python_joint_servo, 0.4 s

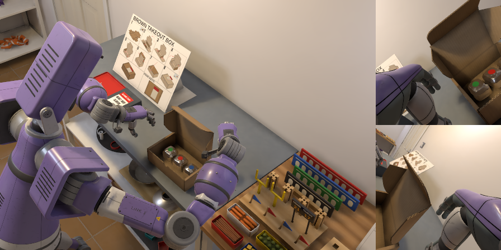R joints 76 56 -44 90 98 -50 -34, 593 -217 189, 29 26 -92, 59 71 39, 63, tips 15 8 125, 21 85 125, 4 85 125, -13 86 121. L joints 95 43 -90 137 22 -93 89, 446 74 123, 25 0 -97, -97 5 -25, 63, tips 15 -8 124, 21 -86 125, 4 -86 125, -13 -86 122. Torso joints 470. Base. Camera -172 -927 1272, 46 55 -69, 77 -63 1
right.servo_j([1.322, 0.982, -0.767, 1.577, 1.703, -0.877, -0.589])
right.gripper.move(0.063)
right.move_thumb(0.015, 0.008, 0.125)
right.move_index(0.021, 0.085, 0.125)
right.move_middle(0.004, 0.085, 0.125)
right.move_ring(-0.013, 0.086, 0.121)
left.servo_j([1.655, 0.744, -1.573, 2.394, 0.384, -1.619, 1.561])
left.gripper.move(0.063)
left.move_thumb(0.015, -0.008, 0.124)
left.move_index(0.021, -0.086, 0.125)
left.move_middle(0.004, -0.086, 0.125)
left.move_ring(-0.013, -0.086, 0.122)
torso.move(0.470)
base.move(0.000, 0.000, 0.000)

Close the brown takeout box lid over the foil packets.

left.servo_j([1.677, 0.969, -1.588, 2.408, 0.390, -1.182, 1.281])
left.move_index(0.022, -0.086, 0.125)
